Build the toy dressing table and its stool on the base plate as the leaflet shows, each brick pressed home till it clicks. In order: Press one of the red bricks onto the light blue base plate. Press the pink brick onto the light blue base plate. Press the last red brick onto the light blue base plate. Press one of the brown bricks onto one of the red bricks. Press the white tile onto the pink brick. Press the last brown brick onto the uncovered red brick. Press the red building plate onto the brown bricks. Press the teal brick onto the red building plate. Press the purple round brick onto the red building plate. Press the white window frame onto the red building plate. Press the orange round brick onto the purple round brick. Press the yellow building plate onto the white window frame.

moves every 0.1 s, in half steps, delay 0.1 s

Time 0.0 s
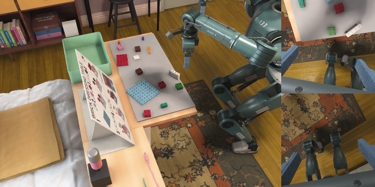C549 R577697572500600500509500600110e618655633 L546703479500600500507500600110e606661436

hold
B504501504
B513505514
B526510527
B538515539
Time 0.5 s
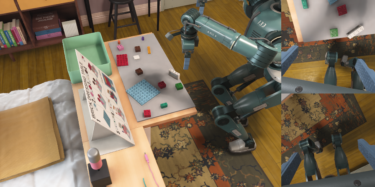C549 R570697566499600500505500600110e608655629 L543703473500600500503500600110e604661432

B548519550
B555522557
B557524559
B557524559
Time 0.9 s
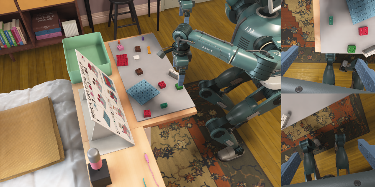C549 R543697541500600500488500599110e571655609 L531703444500600500487500599110e599661414

B551522554
B544518548
B535514538
B524509526
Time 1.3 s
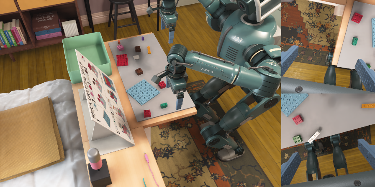C549 R523697514500600500474500597110e541655586 L526703416500600500473500596110e597661397

B512504512
hold
hold
hold
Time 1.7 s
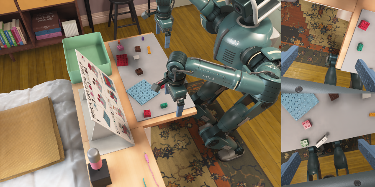C549 R521697510500600500472500596110e537655583 L526703413500600500471500596110e597661395

hold
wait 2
L494508506
L488520514500502500483
L479534522500504500500
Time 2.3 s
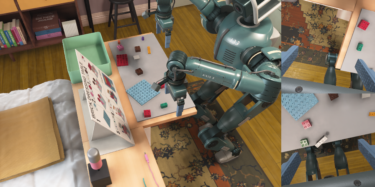C549 R521697510500600500472500596110e537655583 L525704414500600500471500596110e596661395

L470546529500506500464
L464558537500508500500
L460568544500510500465
L458572548500512500500e452520524
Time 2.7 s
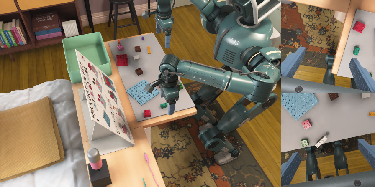C549 R521697510500600500472500596110e537655583 L518715421501600500476500597077e587665398

L457572545499512502474e453520527
L458572543499512502500e452526529
L458574543502510501500e451532530
L461568542502510501500
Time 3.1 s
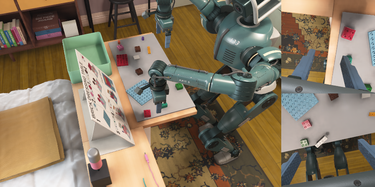C549 R521697510500600500472500596110e537655583 L509731430500600499485501599046e577671404

L465562538500510500500
L472552530499508502500
L479542522
L486526513500502500500
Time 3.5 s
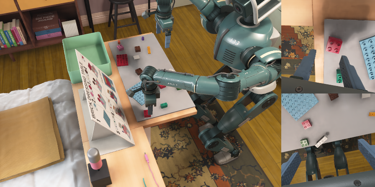C549 R521697510500600500472500596110e537655583 L502744438500600499491501600046e569677410

L492516507
L497508505
hold
hold
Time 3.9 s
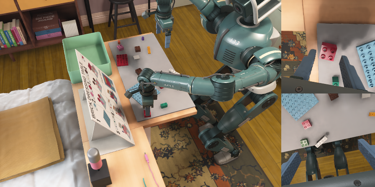C549 R521697510500600500472500596110e537655583 L500747439500600499491501600046e568679411

hold
hold
L499514497
L500526496
L502532496e498508499
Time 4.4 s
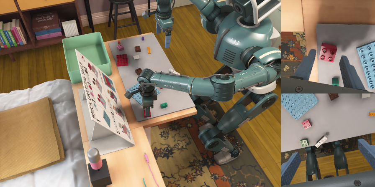C549 R521697510500600500472500596110e537655583 L500750439500600499491501600046e568680411

L501528498502498501460
L499518502502500501460
L500508500500500500460
hold
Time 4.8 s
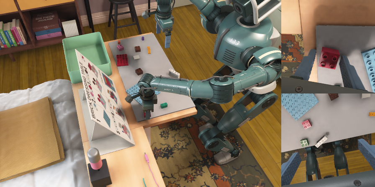C549 R521697510500600500472500596110e537655583 L500754439500600500491500600046e567681411

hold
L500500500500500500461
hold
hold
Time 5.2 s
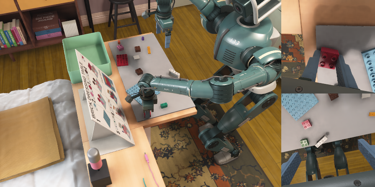C549 R521697510500600500472500596110e537655583 L500754439500600500491500600030e567681411

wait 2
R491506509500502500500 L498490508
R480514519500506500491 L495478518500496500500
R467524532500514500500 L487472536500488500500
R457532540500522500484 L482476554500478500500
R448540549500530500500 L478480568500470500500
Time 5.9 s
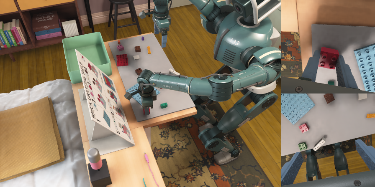C549 R516701515500600500479500598097e536658588 L498749444500600500485500599031e565680416

R443546553500534500484 L476484576500464500500e471492561
R442546555500538500500 L475490578500462500500e472494567
R443544553500538500486 L475494575500464500500e474502568
R444544551499538502500 L477498572500466500500e477508567
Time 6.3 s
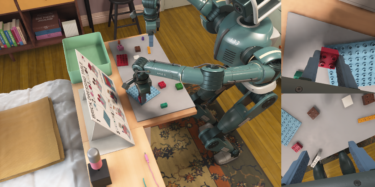C549 R504711527500600500505500600072e535664595 L493746461500600500459500591030e559679430

R446544552502538501490 L478500570500466500500
R446544552502538501500 L480504562499470502500
R445544550500538500493e500518516 L483508552501476503500
R447544551500538500500e499518513 L487514536502484501500
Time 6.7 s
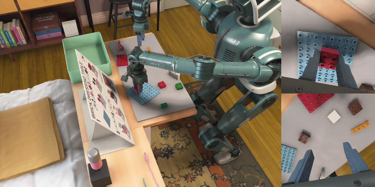C549 R492721538500600501534499594053e535669599 L488747475500600499439501579030e555682443

R447542551499538502496e499518511 L492516523
R445544550499538502500 L497516510500498500500
R445542550500538500500 L499514502
R445544550502538501500 L500512500
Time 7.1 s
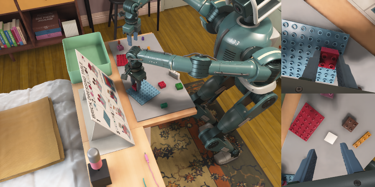C549 R480730549500600500559500581046e534674601 L487750479500600500435500576030e554685446

R445546550502538501500 L500510500
R448546549500536500500
R452542546499532502500
R457538540501526503500
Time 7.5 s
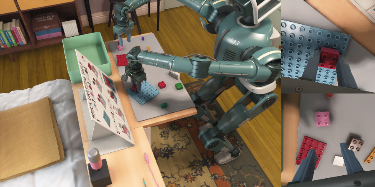C549 R469740560501600500579499561046e532679600 L487751479500600500435500576030e554685446

R465532531502518501500
R477522521500510500500
R486512513
R494506506500502500500
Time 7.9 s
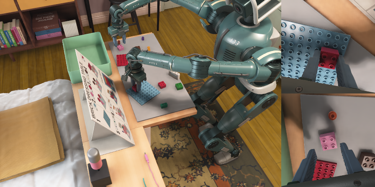C549 R462746566500600500586500552046e530682598 L487751479500600500435500576030e554685446

hold
hold
hold
L502500501
L502498501498500499500
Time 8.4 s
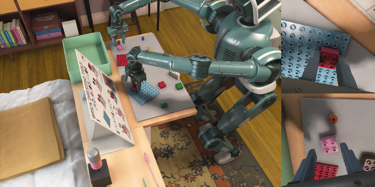C549 R462746567500600500586500551046e530683598 L487751479500600500435500576030e554685446

L500500500
L500502500
hold
L500502500
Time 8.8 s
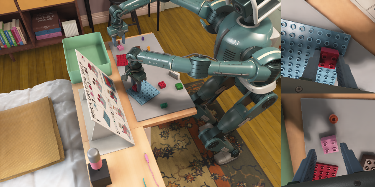C549 R462746567500600500586500551046e530683598 L487751479500600499435501576030e554686447

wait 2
L500508500
L500514500
L500518500
R498502499 L500524500
hold
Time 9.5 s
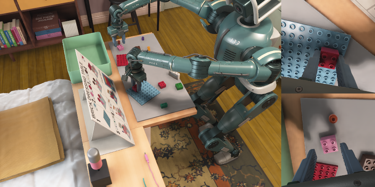C549 R462746567500600500586500551046e530683598 L487752479500600499435501576030e553686447

hold
hold
R499516502 L500510500
R503528504 L500502500498500499510
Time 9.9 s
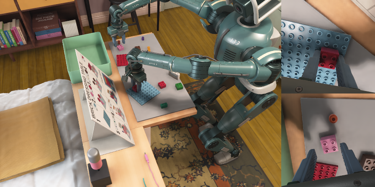C549 R462746567500600500586500551046e529683598 L487752479500600500434500576030e553686447

R503534504 L500500500
R504528502500500500460
R502518501500500500460
R500508500500500500460
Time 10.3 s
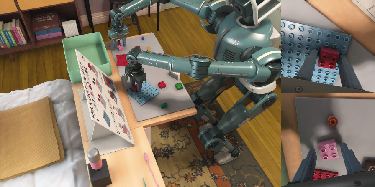C549 R463753567500600500586500551042e529685598 L487752479500600499435501576040e553686447

R500504500500500500463
R500502500
hold
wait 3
R503492495 L500486500
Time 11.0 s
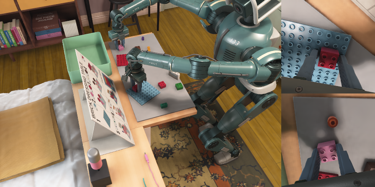C549 R463753567500600500586500551030e529685598 L487752479500600499434501576040e553686447

R508480486e502480496 L503470499
R516472468e503476495 L507452492
R526470448500498500500 L512436486e512454482
R536472431500496500500 L526426473500502500500e521440461
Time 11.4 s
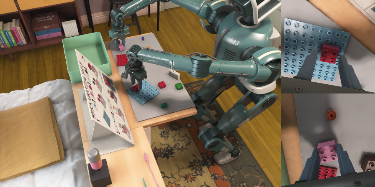C549 R465749562500600500586500551030e530681598 L488745478500600499434501576040e555680445

R542476416500496500500 L543424460501504498503
R546480409500494500500 L555436446501506498500
R545484410500494500500 L562450438500508500500
R547488410498494499500 L570466431500510500500e555458409
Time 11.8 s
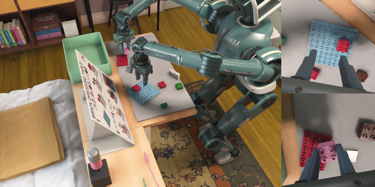C549 R474744544500600501584500555030e529677593 L498730469500600499437501578043e563668428

R547492410498494499500 L574480429501510498500e560468412
R545494410500494500500 L575490427501510498500e562478416
R545494410500494500500 L573498426501512498503e566488418
R547496411 L573504426501512498500
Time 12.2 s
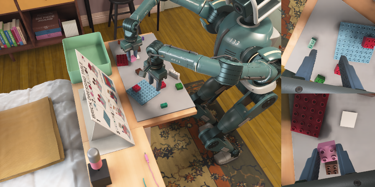C549 R484742525500600501581500558030e526674583 L513725454500600500443500582044e577662410

R546500409498494499500 L575510427501510498500
R546504409499494497500 L570514431500510500500
R545506410500494500500e495492431 L562516438500510500500
R542508416500494500500e498492433 L549516452499508497500e553510461
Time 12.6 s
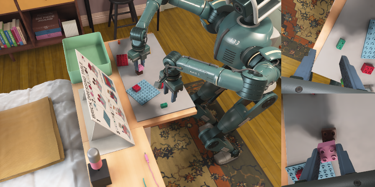C549 R494742505501600501579499561030e524673569 L529728438499600501451499587046e592665394

R541512422500496500500 L538514464499504497500
R534518434498496499500 L524510477
R526522448 L513508484
R516522468 L506506494
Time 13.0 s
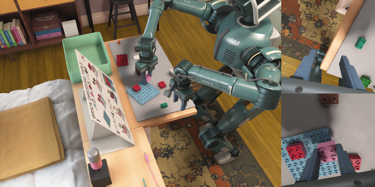C549 R502746489500600501577499564030e524674557 L536730431500600500453500588046e599667390

R508520482
R504518493 L500500500
R501516498 L500500500500502500500
R500512500 L500500500
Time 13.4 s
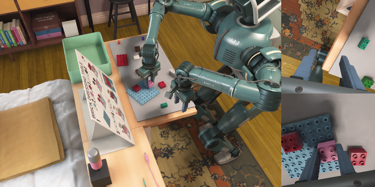C549 R504750485500600500577500564030e524676555 L537731431501600500453500588046e599667390

R499508502 L500500500500500500500
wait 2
R502502501
R502500501
R502502501
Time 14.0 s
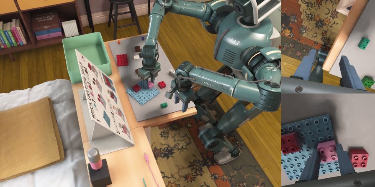C549 R504751485500600500577500564030e524676555 L537731431500600500453500588046e599667390

R500504500
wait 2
R500508500
R500514500
R500520500
R500524500
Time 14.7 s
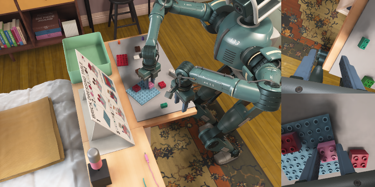C549 R504751485500600500577500564030e523677555 L537731431500600500453500588046e599667390

hold
hold
R500512500
R500504500501500498510
R500502500
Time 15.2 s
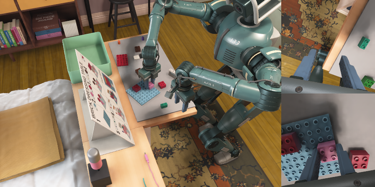C549 R504752485500600500577500564031e523677555 L537731431500600500453500588046e599667390

R500500500
hold
R500496500
R499486502
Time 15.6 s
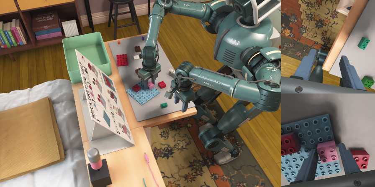C549 R504752485501600501577499564040e523677554 L537731431500600500453500588046e599667390

R499472502 L499500502
R499452506 L496502511
R497436514499498502500e511464517 L493504526
R493426533500492500500e512460532 L488510543
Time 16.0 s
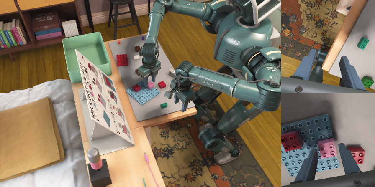C549 R504744486500600500576499564040e525672557 L536731432501600500453500588046e597667391

R490422552500486500503 L483514559
R486436570500476500500 L478520577
R484458583500468500500 L475524587e437490552
R481478588500464500500 L474526593e435490560
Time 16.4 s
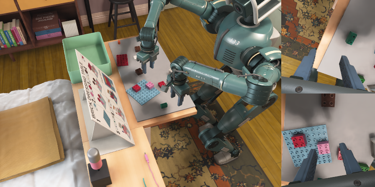C549 R502729498500600500567500575043e527667571 L532735447501600500453500588046e585665400

R482492586500464500500 L473524590e438498562
R483502584503464499500 L473526590e439506565
R483510584503466499503 L473526590e443508567
R483518584500464500500 L475526587e449510568
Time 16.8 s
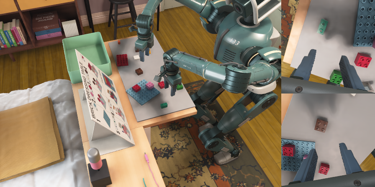C549 R498728517500600501544499590044e530669587 L526740466501600500453500588046e572665414

R484524583500464500500 L480524578
R484526583500464500500 L483522564
R482528582500464500500 L485518549
R482532582500464500500e523524554 L490514531
